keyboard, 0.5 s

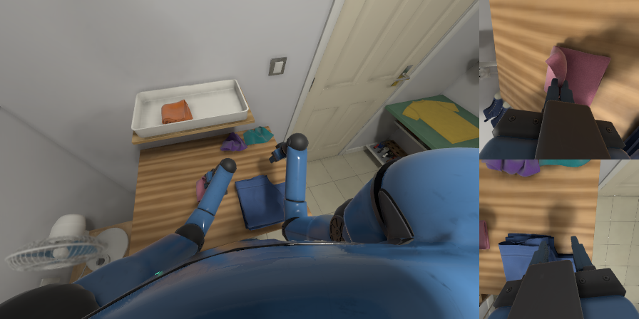R 188 685 456, -14 94 31, 91 0 42, 47. L -173 797 353, -54 84 -4, 81 54 22, 8. Base. Camera 1629, 0 84 55, 100 0 0

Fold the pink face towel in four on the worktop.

L> d20 f17 w5 k3 q1 j7 x6
